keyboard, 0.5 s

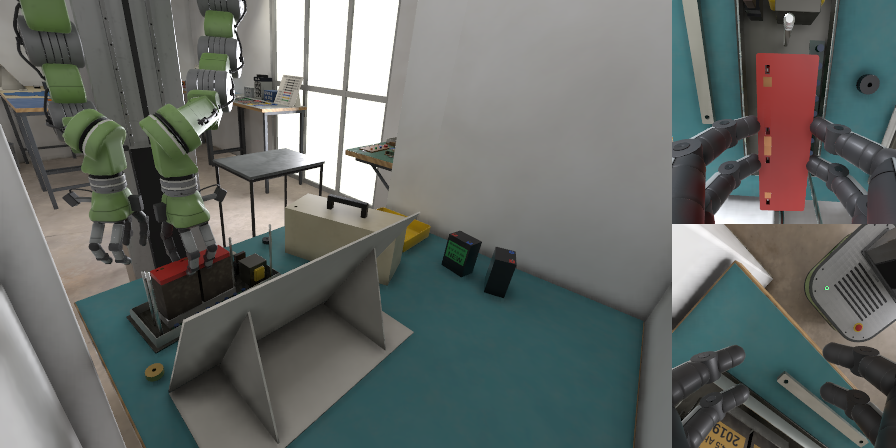R -434 403 602, -1 100 0, -9 0 100, 60, tips 18 -37 138, 18 38 138, -18 38 139, -18 -38 139. L -267 377 547, 0 100 0, 77 0 -64, 39, tips 19 28 146, 18 -27 146, -18 -27 146, -18 28 146. Base. Camera 494, 3 45 89, 100 -7 0

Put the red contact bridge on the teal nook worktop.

R> x1 L> a3 r35 w8 x15
